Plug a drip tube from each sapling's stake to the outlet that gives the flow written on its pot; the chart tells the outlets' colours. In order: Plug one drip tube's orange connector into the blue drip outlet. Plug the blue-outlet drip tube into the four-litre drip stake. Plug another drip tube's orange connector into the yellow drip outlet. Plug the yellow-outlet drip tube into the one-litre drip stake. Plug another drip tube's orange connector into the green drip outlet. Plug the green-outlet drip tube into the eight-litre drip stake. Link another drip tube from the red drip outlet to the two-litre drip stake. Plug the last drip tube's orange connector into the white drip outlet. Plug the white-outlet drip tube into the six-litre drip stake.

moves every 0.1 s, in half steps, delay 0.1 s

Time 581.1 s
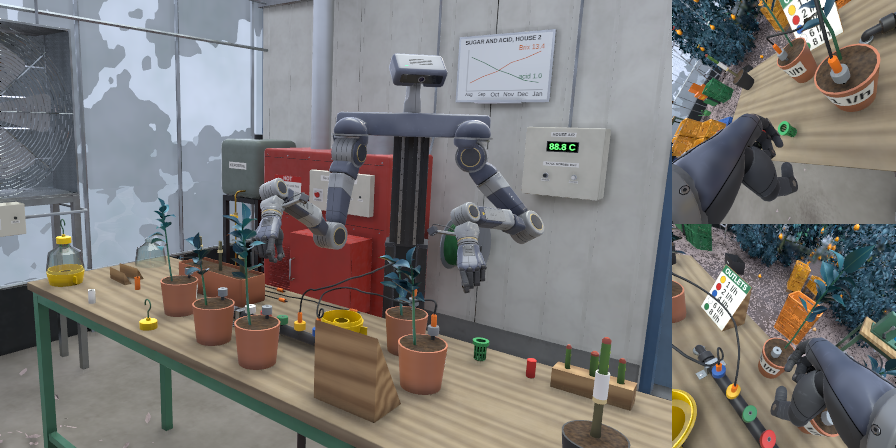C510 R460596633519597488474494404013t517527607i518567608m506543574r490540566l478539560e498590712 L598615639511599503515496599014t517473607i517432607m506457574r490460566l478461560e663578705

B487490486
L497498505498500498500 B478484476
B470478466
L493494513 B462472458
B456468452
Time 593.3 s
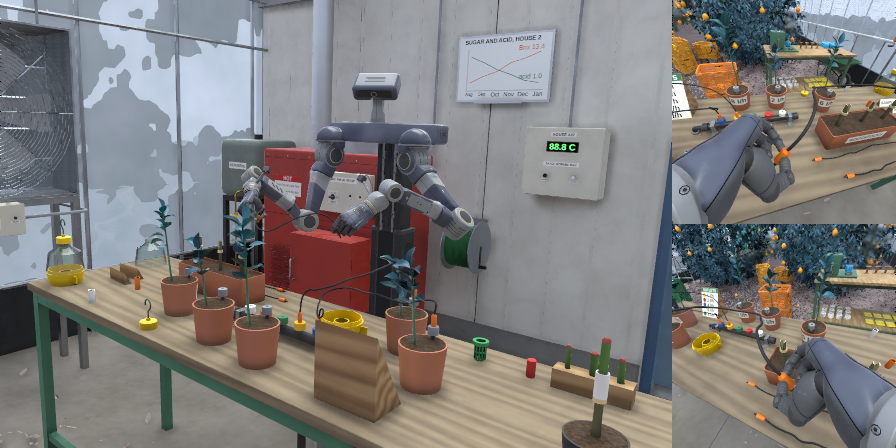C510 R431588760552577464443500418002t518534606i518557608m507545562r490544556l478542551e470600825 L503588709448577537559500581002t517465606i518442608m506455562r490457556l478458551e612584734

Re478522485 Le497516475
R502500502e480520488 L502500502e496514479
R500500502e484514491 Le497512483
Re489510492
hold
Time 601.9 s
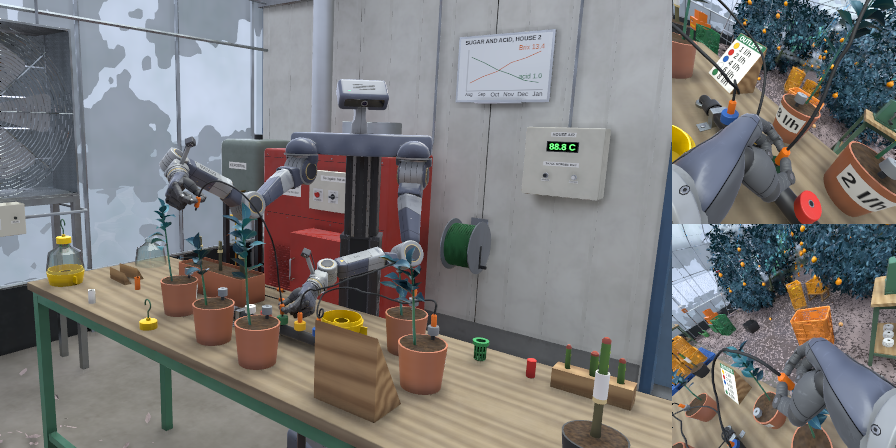C510 R407553624576554465458500409002t518534607i519557607m507545562r490543555l478542551e428566711 L462634637418547467466507594002t519466606i522443607m506455563r490456556l478458551e565606712

L506508499t501481490i500517488
Lt502478488i503520485e500496492
Lt502476485i505522482
hold
hold
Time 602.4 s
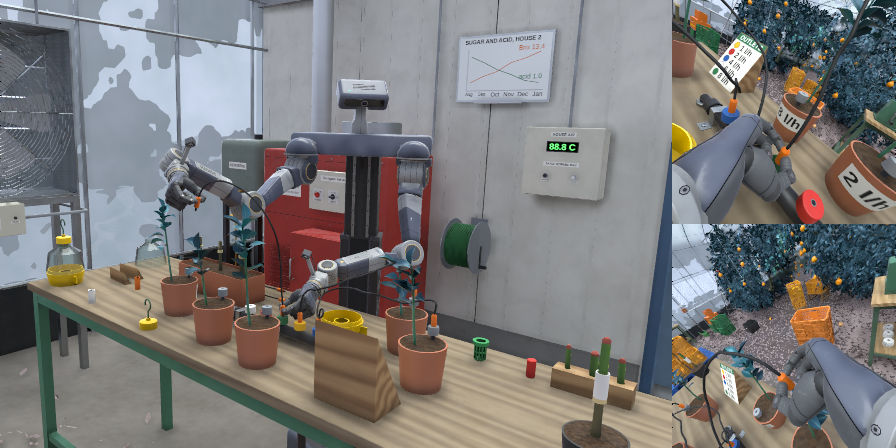C510 R407554624576555465458500409002t518534607i519557607m507545562r490543555l478542551e428566711 L462634636418546467466507594001t519465606i518442607m506455563r490456556l478458551e565606711

hold
hold
hold
L504506503t500486493i503514491
L502504502t500499499i500502499
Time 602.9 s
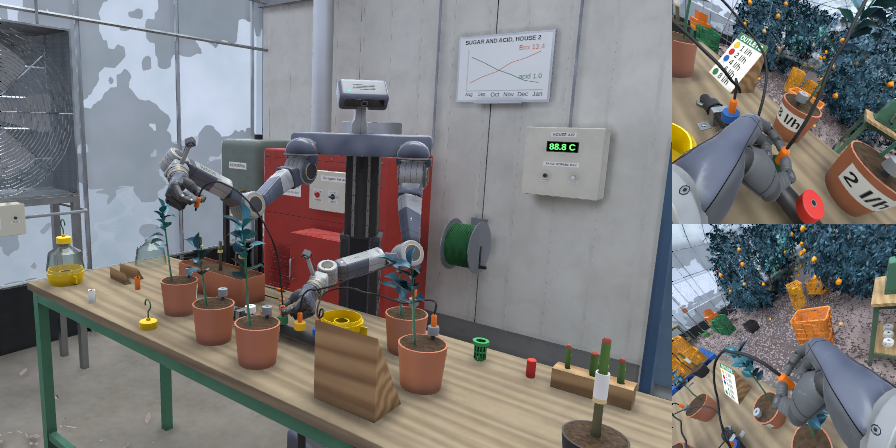C510 R407554624576554465458500409002t518534607i519557607m507545562r490543555l478542551e428566711 L462634637418546467466507594001t519465606i518442607m506455563r490456556l478458551e565606711

Lt500501500i500499500
Lt500503500i500498500
Lt500504501i500497500
Rt500512494 L502500500t499506501i499494500m500501502r500501502l500501501
L502490502502500500500t498505501i499494500m500501506r500501503l500501504
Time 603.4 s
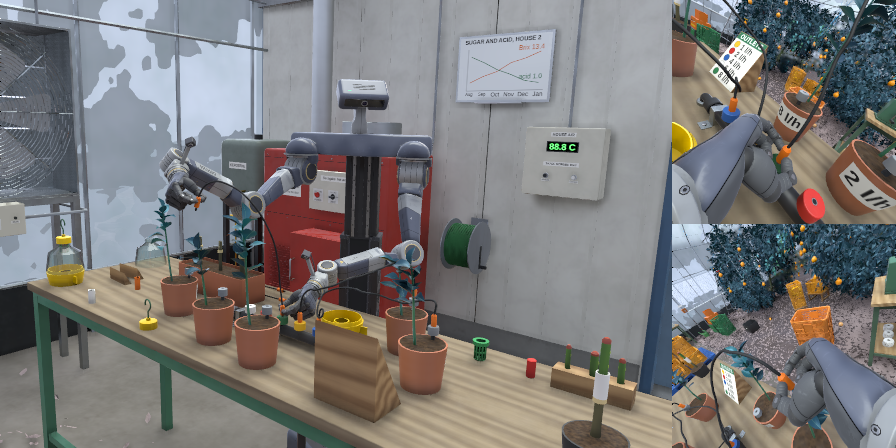C510 R407554624576554465458500409002t518534607i519557607m507545562r490543555l478542551e428566711 L462635637418547467466506594007t519469606i518439607m506455563r490456556l478458551e565606711

L501480504504500501500t498502499m500502507r500502506l501502506
L503478505504500503500t499500499m500501507r500501503l500500504
L504480503505500503500m500500506r500503504l500500502
L502480502506500501500r500501504l500500502
L500480502504500501500r500501505
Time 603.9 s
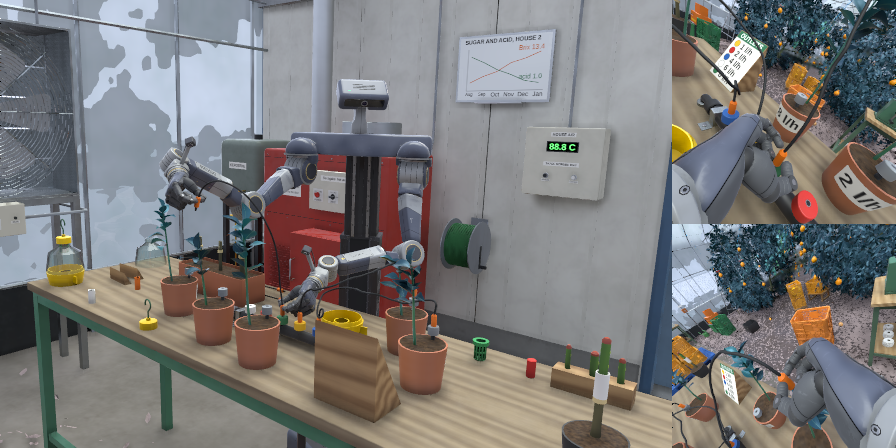C510 R407553624576554465458500409002t517534607i519557607m507545562r490543555l478542551e428566711 L462631637418547469465502594012t518472606i517434607m506457573r490460562l478460556e565606711

L502488502r500500502
L504494503502500502500r500500502l501500501
Ll501500501
L504500503500500500500
Lt500496500i501504500l500501501
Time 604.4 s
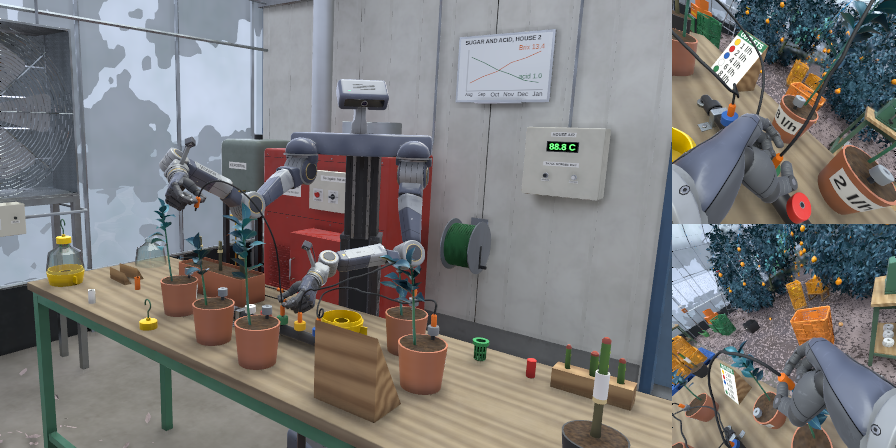C510 R407553624576554465458500409002t517534607i519557607m507545562r490543555l478542551e428566711 L462629637417547470465500594012t518472606i517434607m506457574r490460566l479460558e566606711

L502500500t500495500l500501501
L500502498i500505500
L500500498498500500500i500505500
Li500505500
Lt500499500i501505500
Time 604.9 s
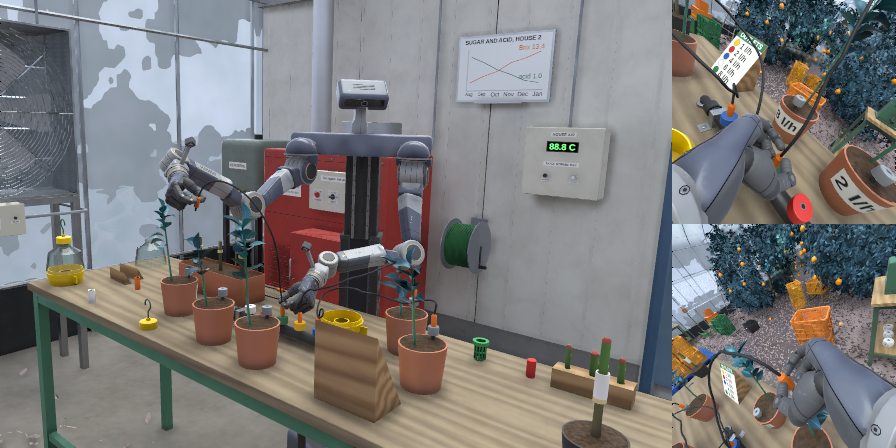C510 R407554624576554465458500409002t517534607i519557607m507545562r490543555l478542551e428566711 L461629637417547469465501594004t518467606i518440608m506457574r490460566l479461559e565605710

Lt500498500i501505500
Lt500497500i501505500
Lt500497500i500505500
Lt500497500i500505500
Lt500497500i501505499
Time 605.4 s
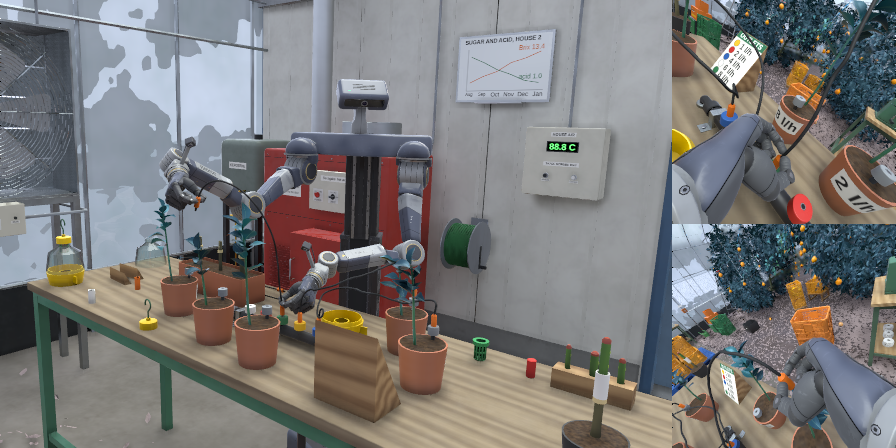C510 R407554624576554465458500409002t517534607i519557607m507545562r490543555l478542551e428566711 L461629637417547469465501594000t518464607i519446608m506457574r490460566l479461559e565605710

Lt500496500i501505499
Lt500495499i500501499
Lt500497498i500504497
Lt502487492i503514491m500500498r500500498l500499498
Lt503478485i505522483m500500497r500500497l501500497
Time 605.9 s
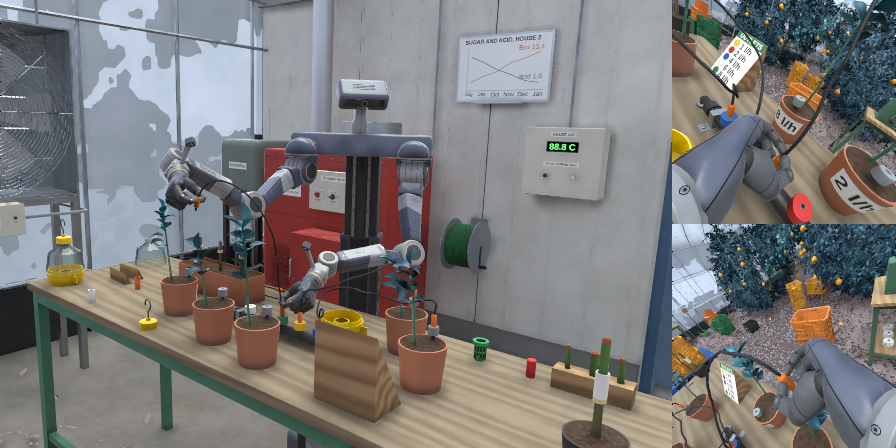C510 R407554624576554465458500409002t517534607i519557607m507545562r490543555l478542551e428566711 L461629637417547469466501594000t518463607i519447609m506457573r490460566l478461559e565605710

Lt504474481i506524479m500500497l501499497
L504502503t503478485i505521483m500500497r500500497l501499498
L505508505t502483489i504517487m500500497r500500497l501499498
L505514505t501487493i503514491m500500497l500500498
L505520503t501490494i502511493m500500497r500500497l500500498
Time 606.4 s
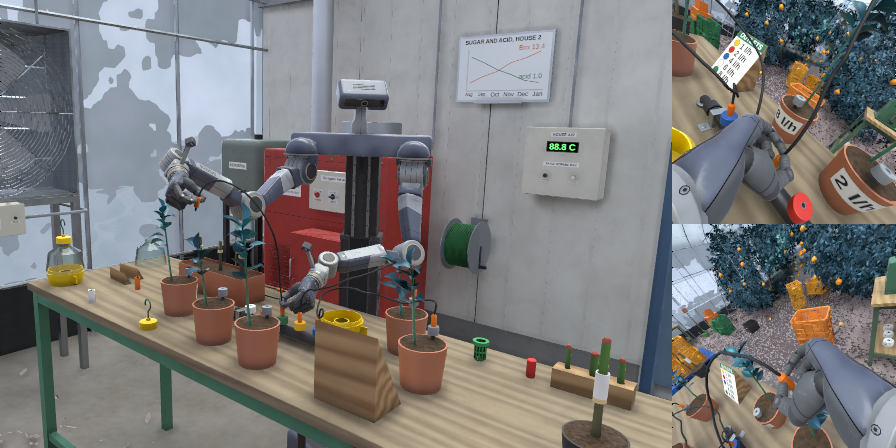C510 R407553624576554465458500409002t517534607i519557607m507545562r490543555l478542551e428566711 L461629637417547469466501594000t518462606i519448608m506457568r490460561l479460555e565606711

L504524503t500493497i501508496m500500497l500500498
Lt500496499i501505498m500499499r500499499
Lt500495499i501505498m500500501l500500501
Lm500500503r500499502l500500502
Lt500494498i501506497
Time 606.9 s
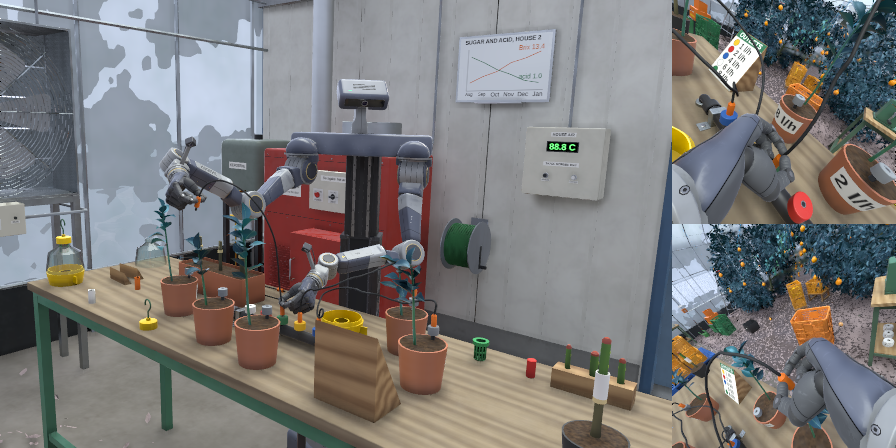C510 R407553624576554465458500409002t517534607i519557607m507545562r490543555l478542551e428566711 L461630637417546469466501594000t518463606i519448608m506456567r490459560l479460554e565606711

Rt502512494i502488493 Lt500493498i501507497m500500502l500500502
Lt500492497i501507496
Li501508496
Lt500491496
L508520500i502509495l501500500
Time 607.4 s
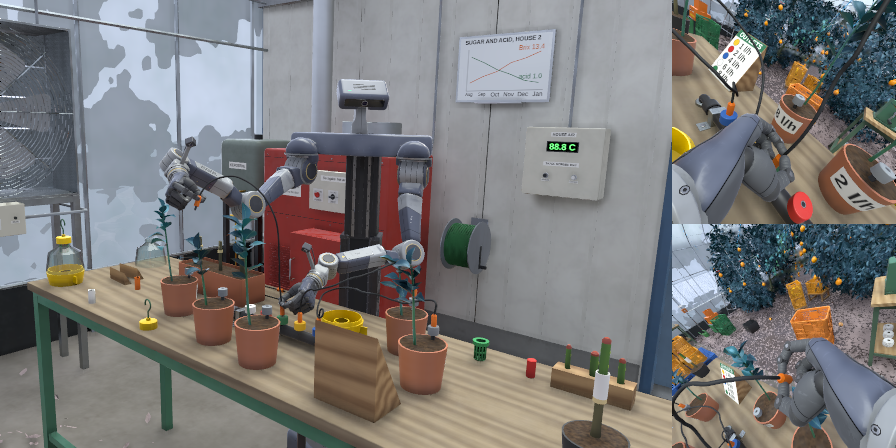C510 R407553624576554465458500409000t516535606i527555607m507545562r490543555l478542551e428566711 L461630637417546469466501594000t518463606i519448608m506457569r490459562l478460556e565606711

L511522498t501490496i502510495
Rt505511494 L512528500i502510494m500500499r500500499l501500499
Rt506511494i495489492 L510536502t500489495i502511494l500500499
L509548504t500488495
L509554506i502512493
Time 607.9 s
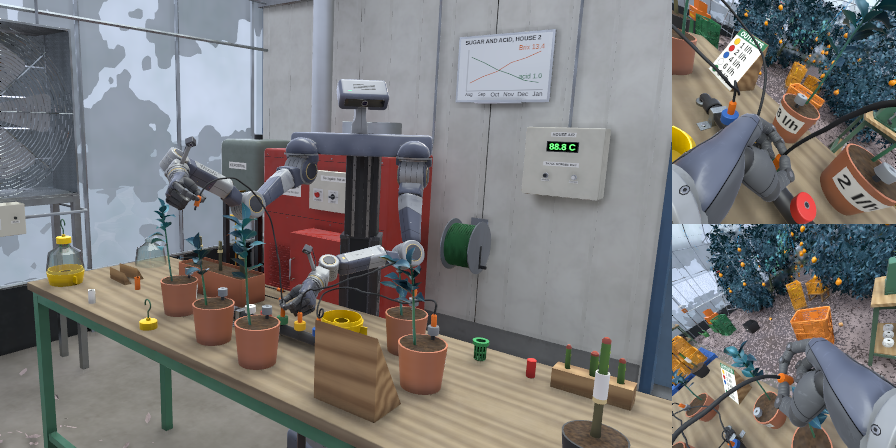C510 R407553625576554465458500409002t518534606i518557608m507545562r490543555l478542551e428566711 L461631637417546469466502594000t519463605i520448607m506457568r490459561l479460555e565606711

Ri502489493 L513556507t501487494
L513552507i502513493
L511528504t501486494m500500499r500500499l500500499
L508504502i502514493e505500495
L506500501t501485493i503514491
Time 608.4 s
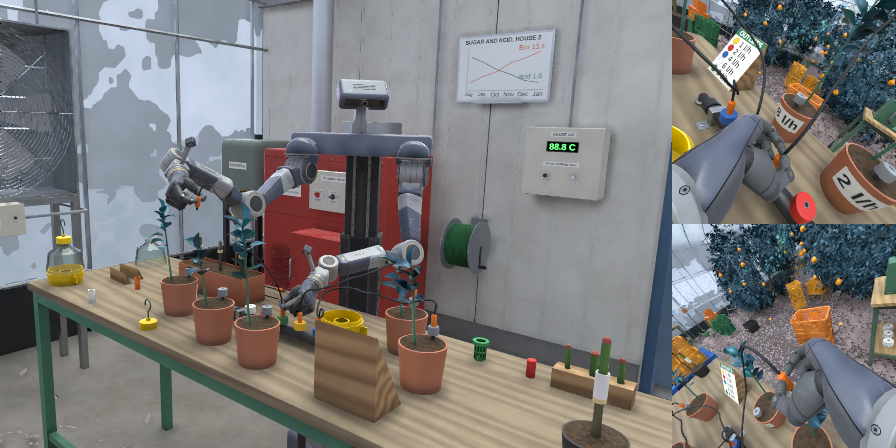C510 R407554624576554465458500409002t520534606i518557608m507545562r490543555l478542551e428566711 L461631637417547470466501594000t518463605i519448607m507457568r490459560l478460554e565606710

L506502501t501484492i503515491
Li503515490m500499499r499499499
Lt501486493i503513492
Lt501488494i503512493
Rt500511495 L504504501t501492496i502507495m500500501r500500501l501500501
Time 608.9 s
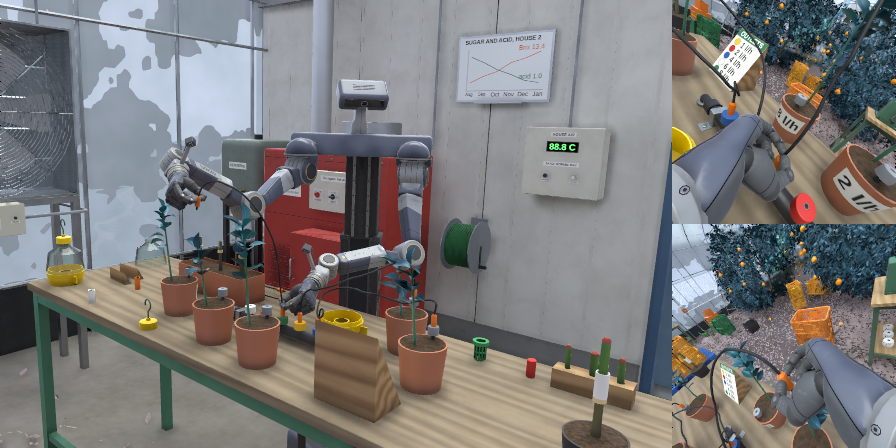C510 R407553624576554465458500409002t520534606i519557608m507545562r490543555l478542551e428566711 L462631637417547469466501594000t518463606i519448608m507456567r490458559l478460554e565606710

Lt500500499i500496498m500502504r500500502
L502504500t499508501i498487500m500500506r501503504l500500502
Lt498511502i495485500m500500506r500502504
Lt498512503i496488501l500500502
Lt500505500i499495500r500500502
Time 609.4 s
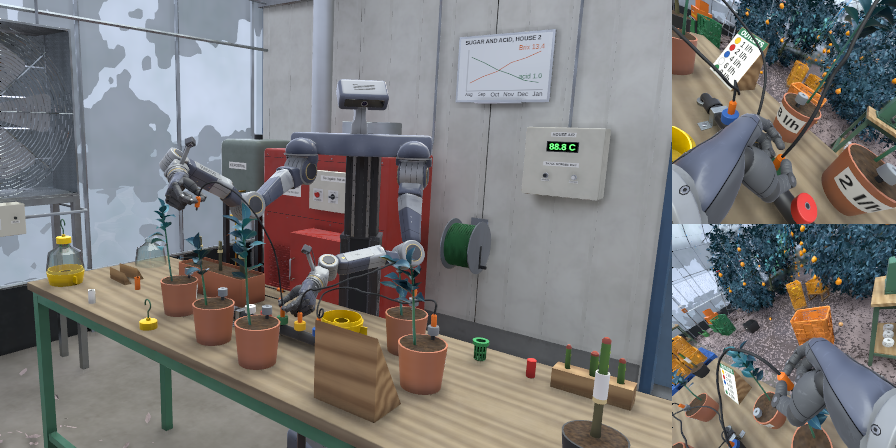C510 R407554624576554465458500409002t520534606i519557608m507545562r490543555l478542551e428566711 L462632636418547469465501594013t517473607i517434608m507456573r490461564l478460556e565606710

Lt500501499i500499500r500500502l500500502
Lt500499499i500501500
Lr500499501
Lt500499500
Ll501501501
hold
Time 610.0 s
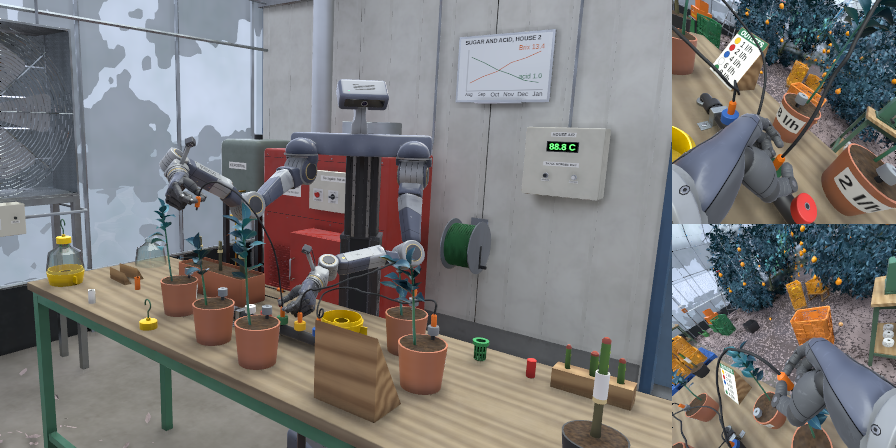C510 R407553624576554465458500409002t520534606i519557608m507545562r490543555l478542551e428566711 L462631636417547469465501594014t517473607i517433608m507456574r490460566l478460559e565606710

L509496504
L517492507
L524488511
L530486512
L525490509
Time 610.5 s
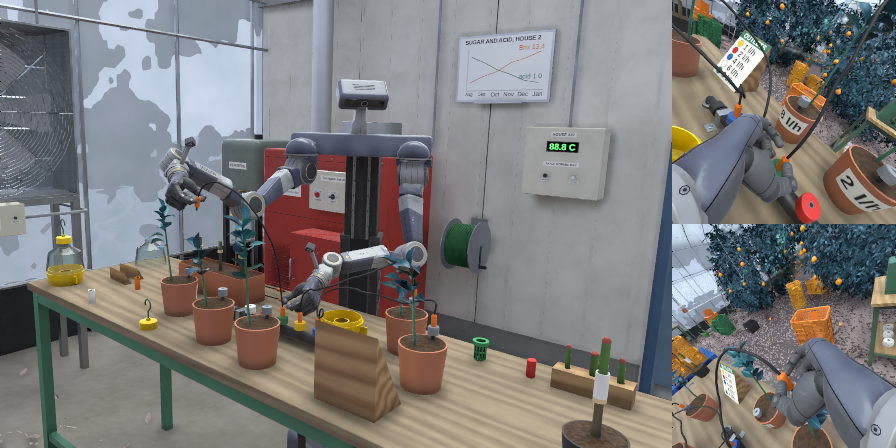C510 R407553624576554465458500409002t520534606i519557608m507545562r490543555l478542551e428566711 L466629638418547469465501594013t517473607i517433608m507456574r490460566l479461559e569608714

L511494504
hold
hold
R520510500t499512495i502488493 L513492505500502500500
R539522500 L529484508500504500500
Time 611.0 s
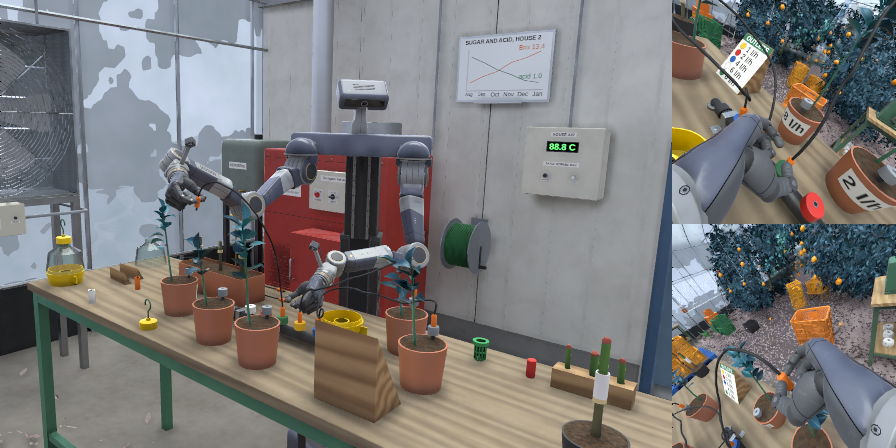C510 R408554624576554465458500409002t519534606i520557608m507545562r490543555l478542551e429568711 L468628639417547470466501594013t517473607i517433608m507456574r490460566l479461559e571608716

R556534497498504498500 L546478505500506498500
R566544495496508497500 L557474501500508498500
R575556491497512495500t505511495i495490492 L568470495500510498500e548502516
R580566488497514493500 L578468487501512496500
R577574485497514493500 L583466482501514494500
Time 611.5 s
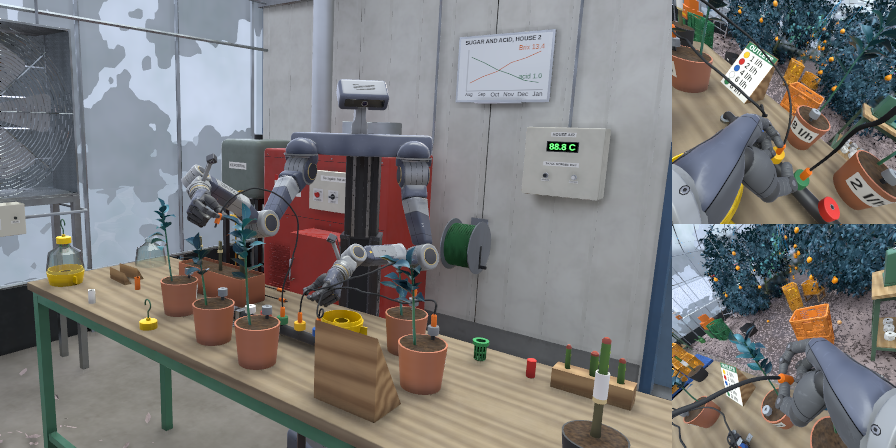C510 R426568621575551457451500413002t517534606i518557608m507545562r490543555l478542551e444586715 L484621638416550477474501596013t517473607i517433608m507456574r490460566l479461559e583610722

R571578482497514495500i503488493 L586466481501514496500e575476483
R563582480495514495500 L586470479501514496500e586464470
R555588479495514493500 L584474480503514496500e590452467
R543590478497512493500 L577476483503512496500e586444468
R533586478499510496500 L570480486501510496500e579442471
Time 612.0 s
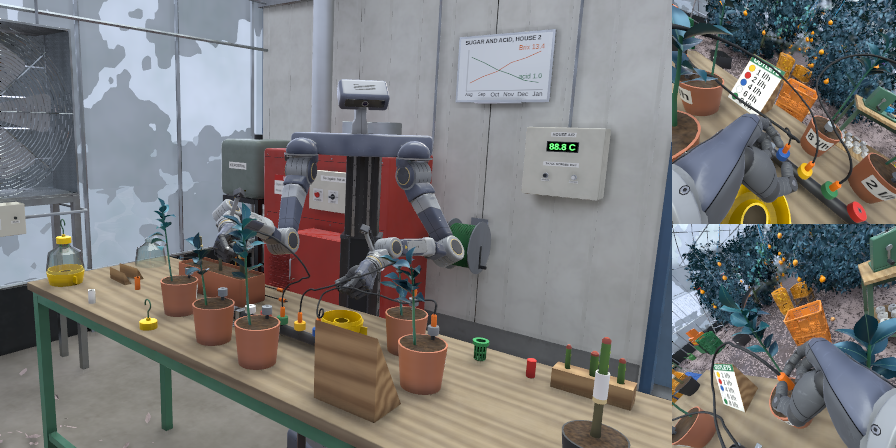C510 R442592614571545446440500420002t519534606i518557608m507545562r490543555l478542551e459600725 L507613632416553488486501599013t517473607i517433608m507456574r490460566l479461559e605600716

R522574480498508498500 L558486487e564446476
R515562485498506498500 L545488491502504498500e549454481
R508546489498504500500 L530490494502504498500e531464486
R504534493 L519494496
R503516496 L510498500500502500500
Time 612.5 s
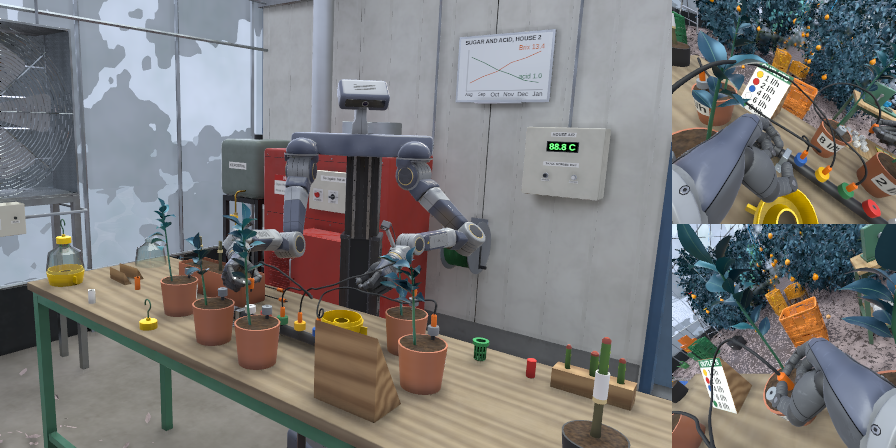C510 R446608609569544443436500423002t519534606i519557608m507545562r490543555l478542551e462603728 L518611629417555492490500600013t517473607i517433608m507456574r490460566l479461559e617589712

hold
hold
hold
hold
hold
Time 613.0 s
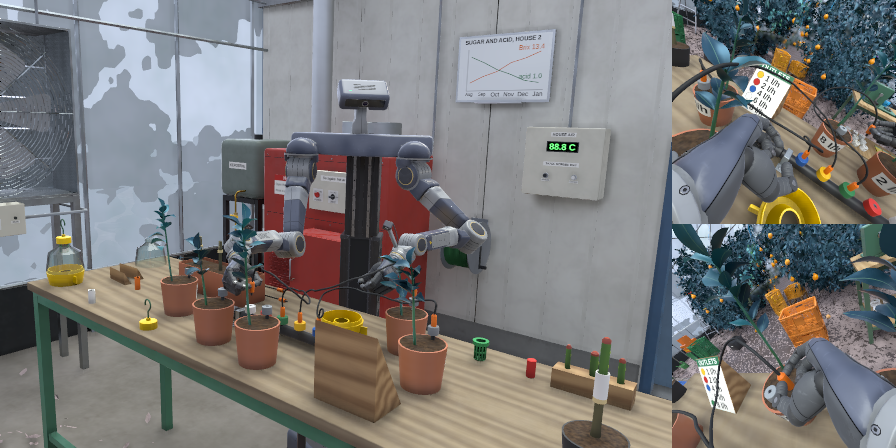C510 R447608609569544443436500423002t519534606i519557608m507545562r490543555l478542551e462603728 L519611629416554492491500600013t517473607i517433608m507456574r490460566l479461559e618589712

R497496504 L495498503
hold
R497498504
hold
hold
R514500493496500499500
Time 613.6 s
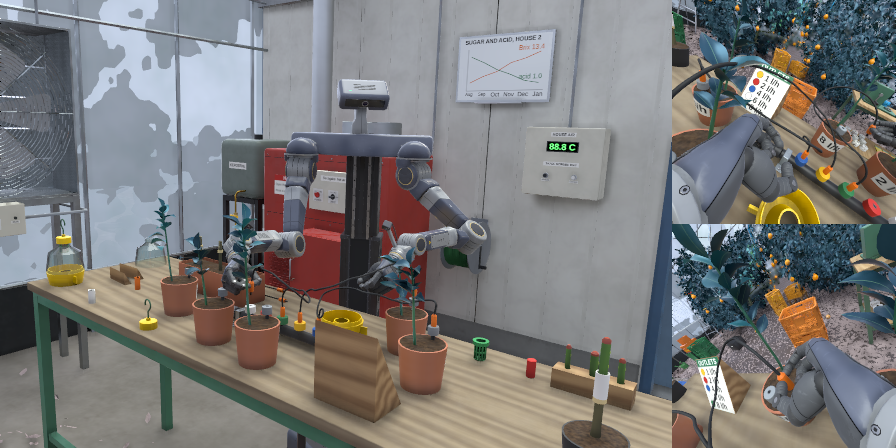C510 R446608609569544443436500423002t519534606i519557608m507545562r490543555l478542551e462603728 L518611630416554492491500600013t517473607i517433608m507456574r490460566l479461559e617589712

R528500481495500497500
R541500470491500496500
R546504466484502497500
R538508473484500497500
R526508483487500495500t501514493i503486491 L500498502
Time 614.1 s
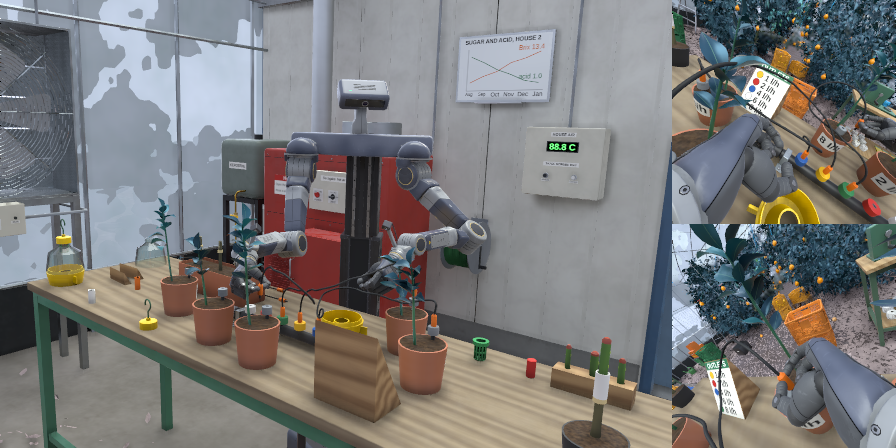C510 R455609602570537439436494423002t519534606i519557608m507545562r490543555l478542551e465601725 L518611629416554492491500600013t517473607i517433608m507456574r490460566l479461559e617589712

R514506491t501511494i503488492
R507506497496500499500t501511495
R502502500
hold
hold
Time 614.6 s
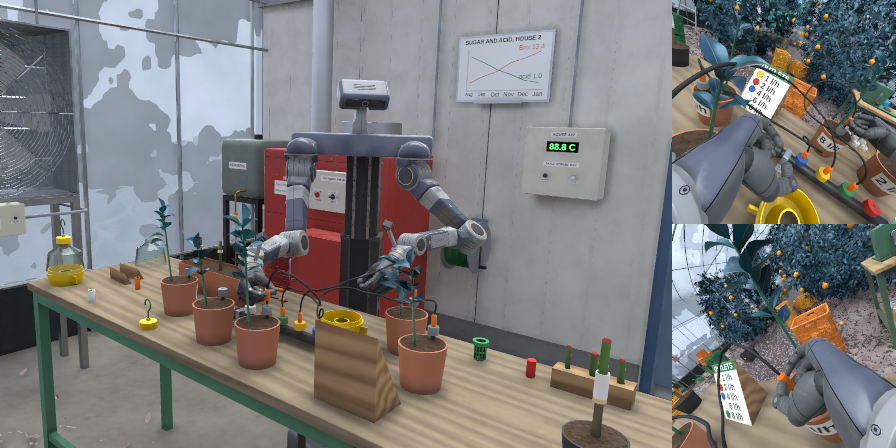C510 R458611599571532437436491423002t519534606i518557608m507545562r490543555l478542551e466601725 L518611629416554492491500600013t517473607i517433608m507456574r490460566l479461559e617589712

R500500502
R500502502498500502500
R499504504
R499508504
R499508504
R497504504
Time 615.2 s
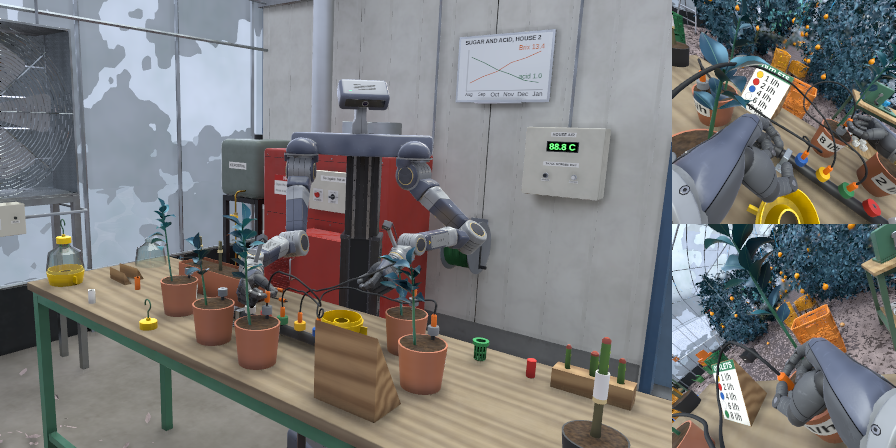C510 R458612599571532437436490423002t519534606i519557607m507545562r490543555l478542551e466601725 L518611629416554492491500600013t517473607i517433608m507456574r490460566l479461559e617589712

R497506504
R497508504t500513494i503487492
R497508504t500516492i503485490
R497510504t500518490i504483488
Rt501520489i505481486
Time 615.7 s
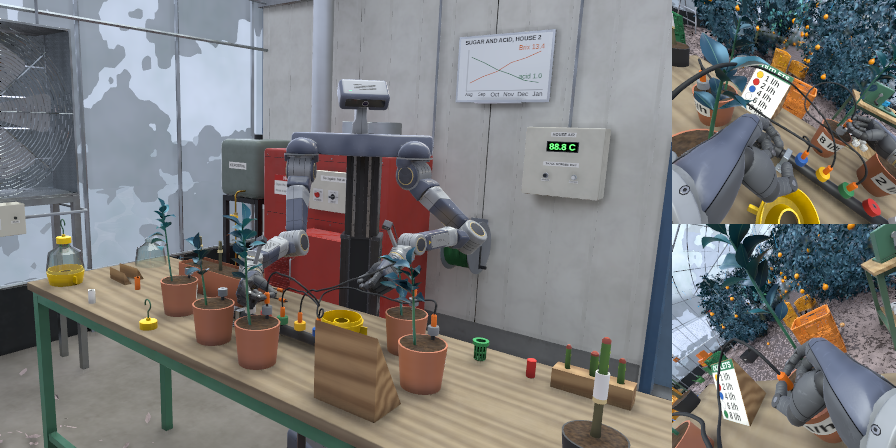C510 R458613599571532437436490424002t520534606i519557607m507545562r490543555l478542551e465601725 L518611630416554492491500600013t517473607i517433608m507456574r490460566l479461559e617589712

Rt501522486i505479483
R499508504502500500500t501524484i506477481
hold
hold
R499514506
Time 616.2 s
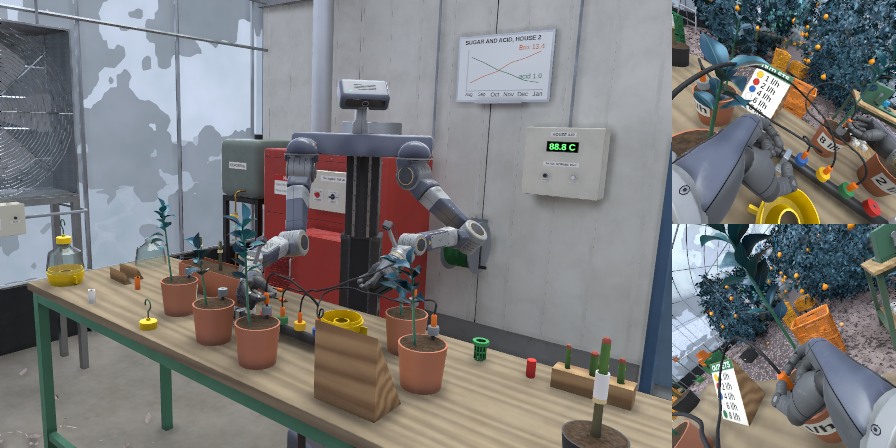C510 R458613599571532437436490424001t520535606i519557607m507545562r490543555l478542551e465601725 L518611629416554492491500600013t517473607i517433608m507456574r490460566l479461559e617589712

R499520506
hold
hold
R501508506
R501502506
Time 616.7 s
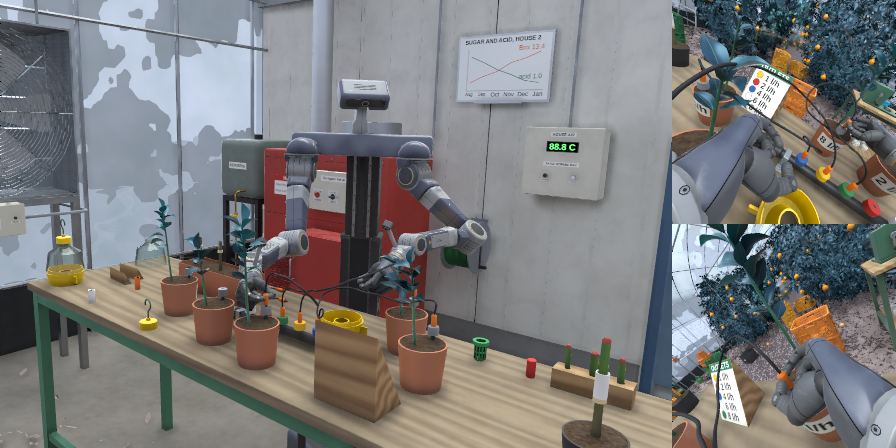C510 R457614599570532437436489424001t520535606i518557607m507545562r490543555l478542551e465601724 L518611629416554492491500600013t517473607i517433608m507456574r490460566l479461559e617589712

R501500504
hold
R501500506
Rt500523486
Rt500520488i505479484
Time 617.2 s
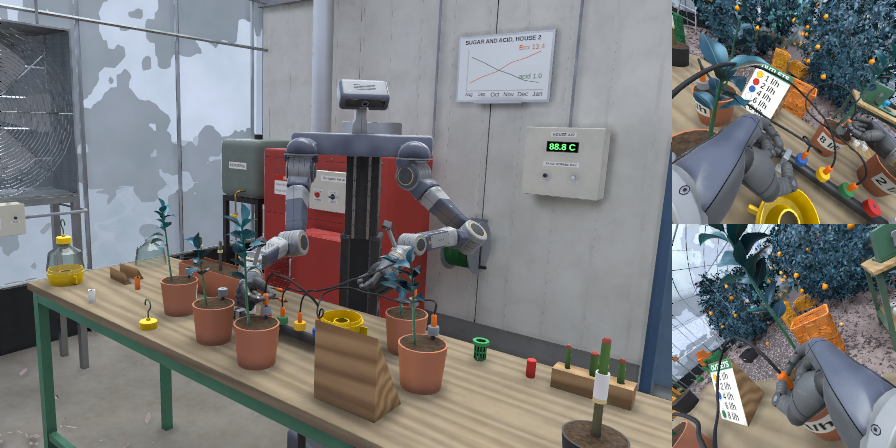C510 R457614599571533437436490424001t520535606i518557608m507545562r490543555l478542551e465601724 L518611629416554492491500600013t517473607i517433608m507456574r490460566l479461559e617589712

R499500504t499509496i502490495
R500500502t500499500i500499500
Rt501498500i500502500
Rt501497500i500503499
Rt500496500i499504499
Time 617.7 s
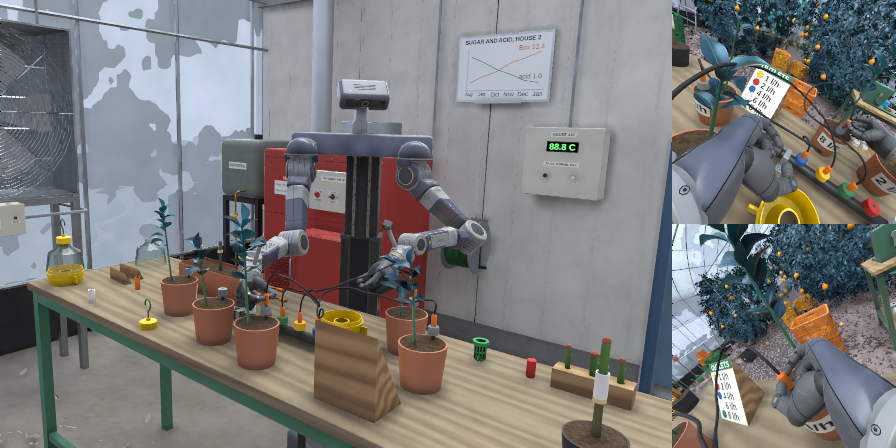C510 R457614599571533437436490423004t520533607i518559608m507545562r490543555l478542551e465601724 L518611630416554492491500600013t517473607i517433608m507456574r490460566l479461559e617589712

Rt499493501i499507500m500499504r500498504l500499503
R501488504503500496500t498496500m500498507
R502478509507500493500i500503500m500499508r500498507l501498506
R502474509510500492500t498501499m500499507r500500504l500499503
R502474509508500491500m500500505r500500504
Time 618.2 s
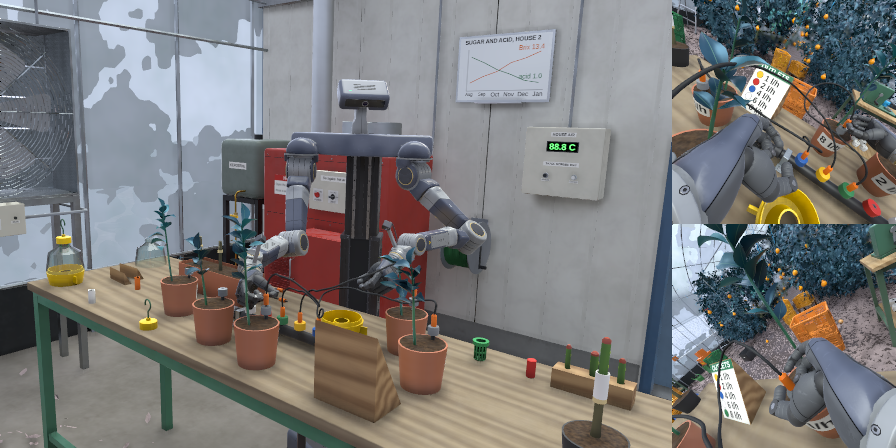C510 R458611600572533438436495423013t519527607i518566608m507543570r490541561l479540555e465601725 L518611629416554492491500600013t517473607i517433608m507456574r490460566l479461559e617589712

R503482507505500495500r500500502l500500502
R501494504m500500502r500500502
Rr500500502
Rl500500502
Rt500502500i500498500r500499502l501499502
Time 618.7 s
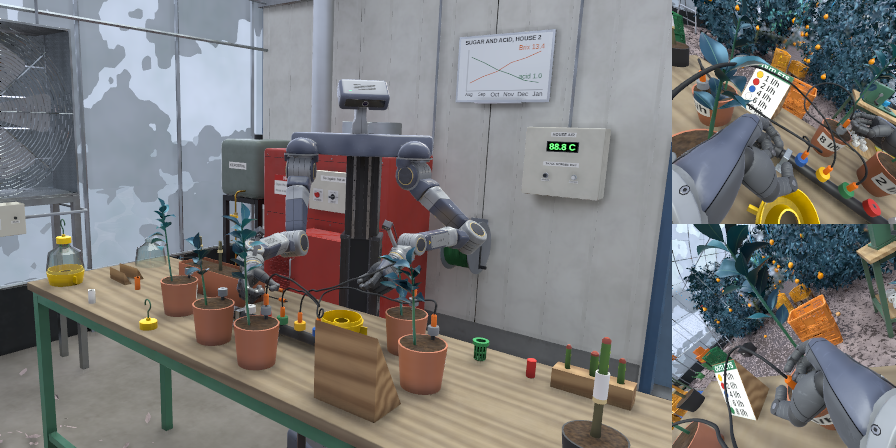C510 R458609600573533439436500423011t517528606i518566608m507543574r490541565l478540558e465601725 L518611629416554492491500600013t517473607i517433608m507456574r490460566l479461559e617589712

R498496498t500505500i500495500r500499501
R497496493
R497498495i500495500
Ri501495500
Rt500501500i501495500
Rt500502500i501495500
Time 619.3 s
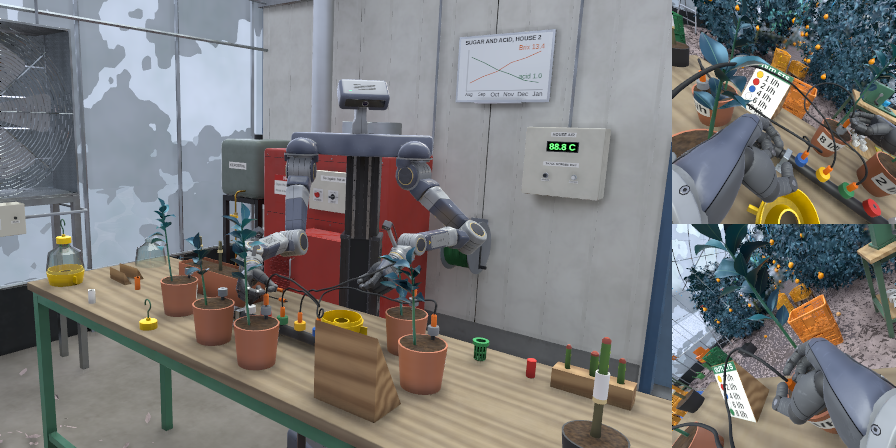C510 R458608599573532439436500423003t517533606i518559608m507543574r490540566l479539560e465600723 L518611629416554492491500600013t517473607i517433608m507456574r490460566l479461559e617589712

Rt500503500i500495500
Rt500503500i500495500
Rt500503500i500495499
Rt500503500i501495499
Rt500504500i501495499
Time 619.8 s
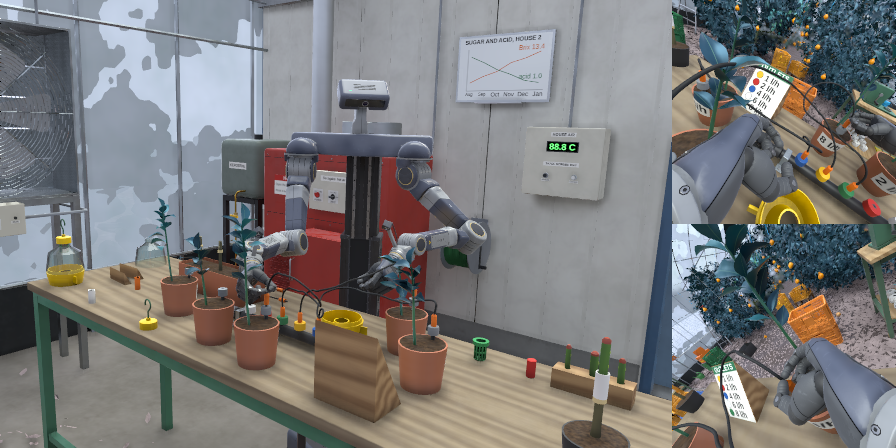C510 R458608599573532439436500423000t518536607i519553608m507543574r490540566l479539560e465600723 L518611629416554492491500600013t517473607i517433608m507456574r490460566l479461559e617589712

Rt500505500i501495498
Rt500501499i500498499
R502498502t501512493i502488492m500500498r500500498l500501499
Rt503521485i505480483m500500497r500500497l500500497
Rt504527480i506476478m500500497
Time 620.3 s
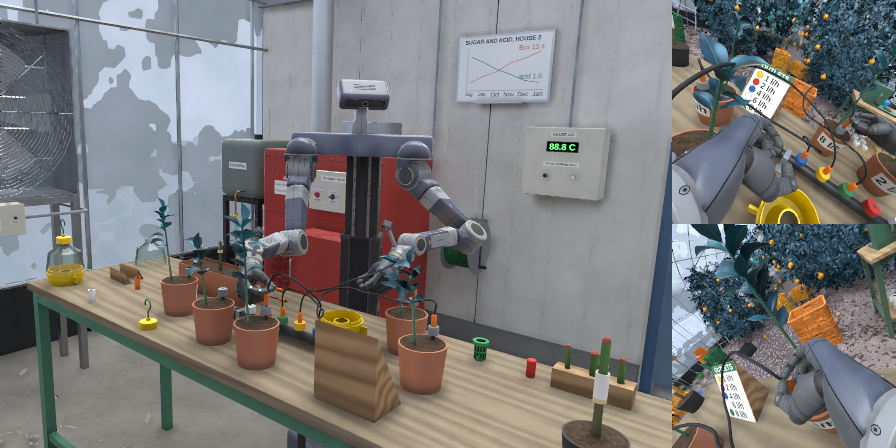C510 R458608599573533439436500423000t518537607i519552609m507543573r490540565l479539559e465600723 L518611629416554492491500600013t517473607i517433608m507456574r490460566l479461559e617589712

Rt504526480m500500497r500500497l501500497
Rm500500497r500500497
R499504506m500500497l501501498
R498508508m500500497r500500497l500500498
R500512508m500500497l500500498
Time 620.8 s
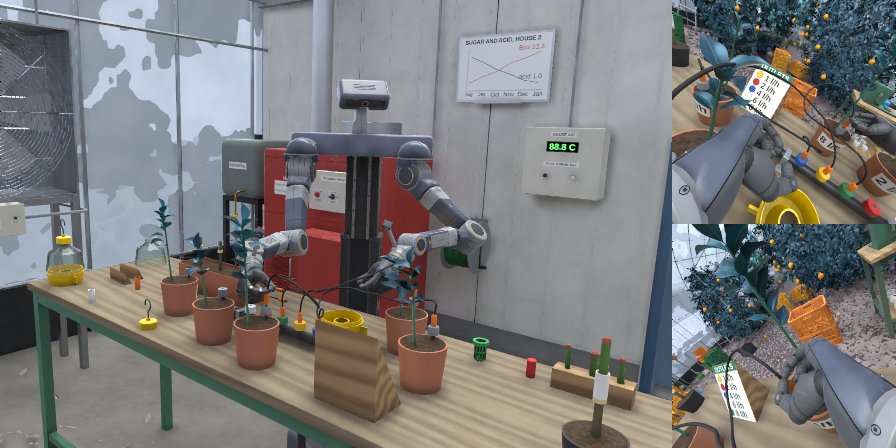C510 R458609599573532439436500423000t518538607i519552609m507543568r490540561l479540555e465600724 L518611629416554492491500600013t517473607i517433608m507456574r490460566l479461559e617589712

R501516506m500500497r500501497l500500498
R499516504m500500497r500501497l500501498
Rt504524482i506477480
Rt503522485i505479483m500501498r499501499l500501499
Rt503519487i505481485r499502499l500501499
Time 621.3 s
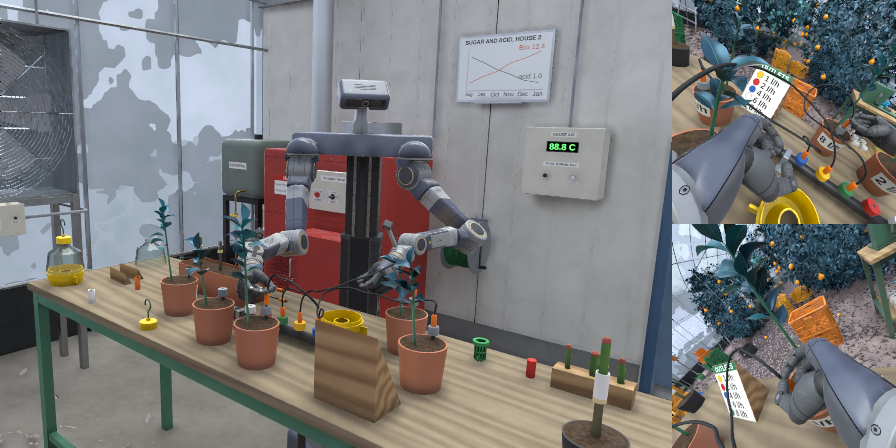C510 R458609600573532439436499423000t518538607i519552609m507544563r490542557l478541552e465600724 L518611630416554492491500600013t517473607i517433608m507456574r490460566l479461559e617589712

Rt502517490i504483488m500501500r500501500l500501500
R499512504t502514492i503486490m500500502r500500501l500500501
R498510502t501511494i502489492m500500503r500500502l501499502
R496510501t501508496i502491495m500500503r500500503l501499502
R494510501t500505497i501494496m500500503r500499503l501499502
Rm500499503r500499503l500499503
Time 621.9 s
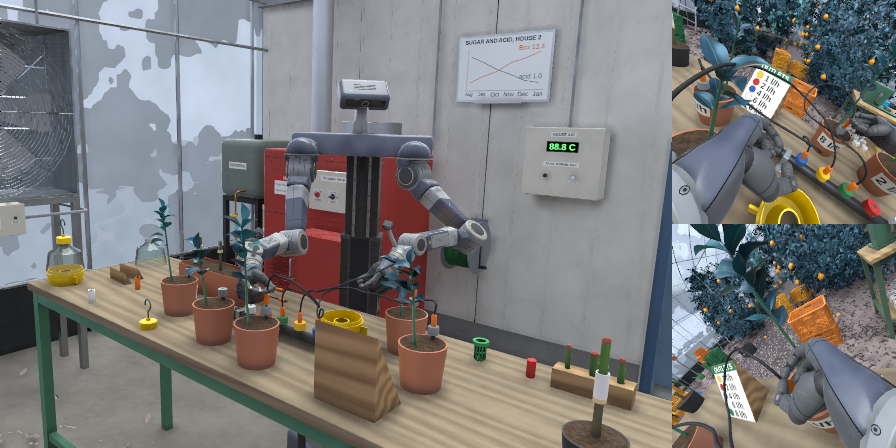C510 R457609599573532439436499423000t518537607i519551608m507544567r490542560l479540554e465600723 L518611630416554492491500600013t517473607i517433608m507456574r490460566l479461559e617589712

Rm499499503
Rt500506497
Rt500507497i501493496
Rt500508497
Rt501508496i502492495
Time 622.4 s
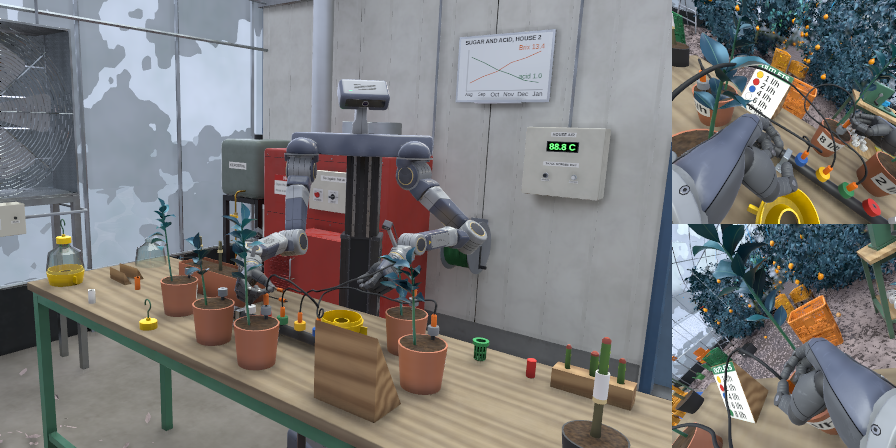C510 R457609599573532439436499423000t518537606i519551608m506543570r490541562l478539556e465600723 L518611630416554492491500600013t517473607i517433608m507456574r490460566l479461559e617589712

Rt501509496
hold
Rt500506498i501494497
hold
Rr500500501
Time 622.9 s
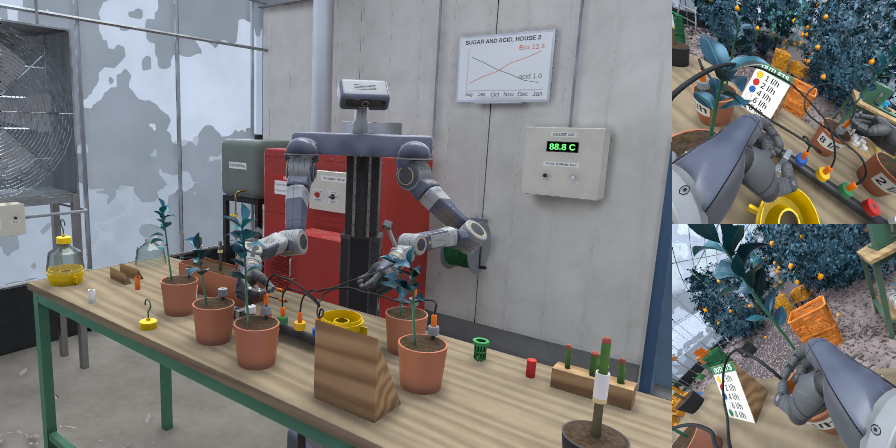C510 R457609599572532439436499423000t518537606i519551608m506543570r490541562l478539556e465600723 L518611630416554492491500600013t517473607i517433608m507456574r490460566l479461559e617589712

Ri501494496
Rt500507497i501493496
R500510502t501508496i502493495
R498510500i502492495r500500499
R498512500t501509496
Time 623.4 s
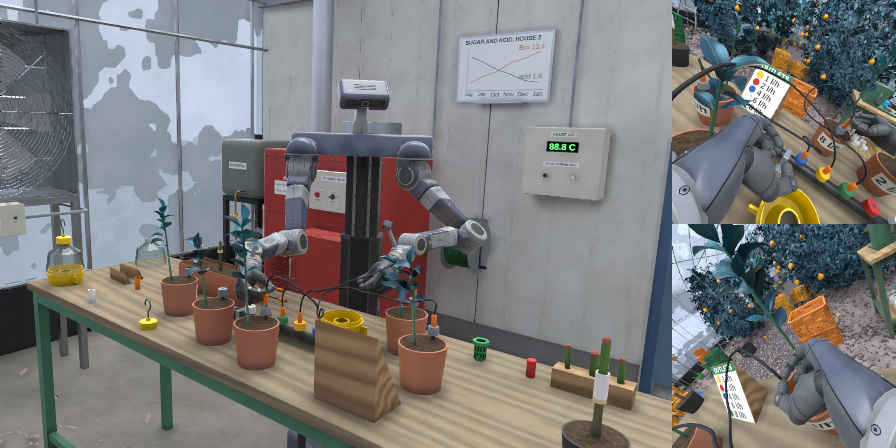C510 R457609599573532439436499423000t519537606i522551608m506543570r490541562l478539556e464600723 L518611630416554492491500600013t517473607i517433608m507456574r490460566l479461559e617589712

R500518502i500491494
R499532506i502491495
R501550506t500506498i501494497
R501560506
R500560508i501494497r500500501
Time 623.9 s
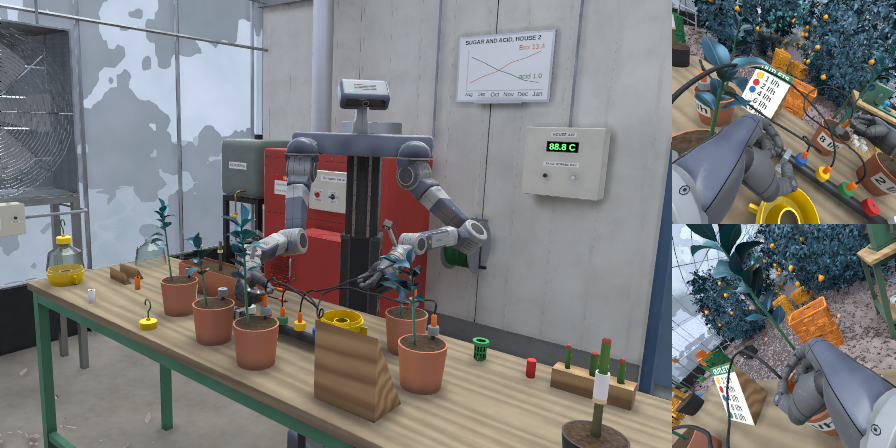C510 R457611598572531438436498424000t519537606i519551608m506543570r490541562l478539556e464599722 L518610630416554492491500600013t517473607i517433608m507456574r490460566l479461559e617589712

R499540506t499507497
R497514504i501493496
R498498502t499508497
R498498502t500509496i502492495r500500499
R499500504i502491495
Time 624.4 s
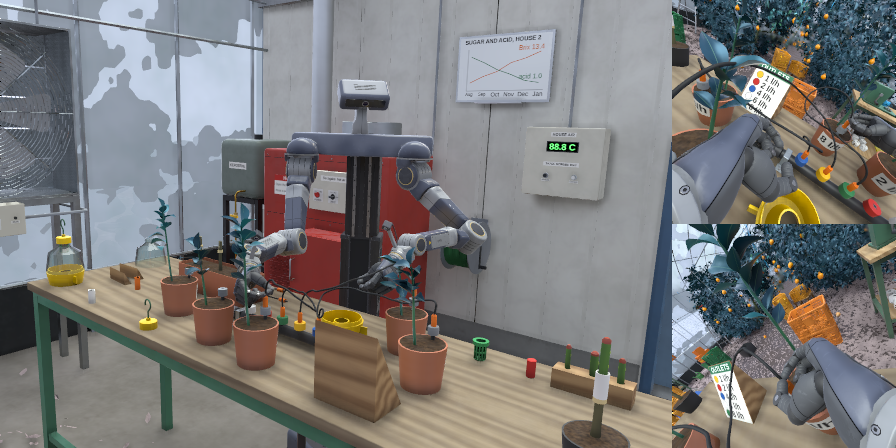C510 R456610598573533439436500423000t519536606i519551608m506543570r490541562l478539556e464599722 L518611629416554492491500600013t517473607i517433608m507456574r490460566l479461559e617589711

Rt500511495i502490494m500501500
Ri502490493l501501499
hold
R498500502t499504497i500498496m500500501r500500501l500500501
R498498500t498495500i498509498m500500503r500500502
Rt498490501i498515499m500499504l500500503
